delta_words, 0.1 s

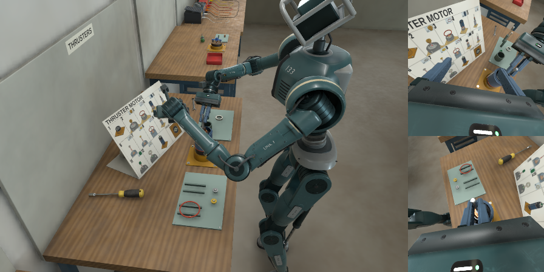R -2 774 1150, -23 64 -73, -95 1 31, 9. L -134 694 1076, -13 61 78, 99 0 16, 107. Base. Camera 990, 0 60 80, 100 0 0

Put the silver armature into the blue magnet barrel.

R away 1 tipaway 0 close 9 L right 0 B500500500
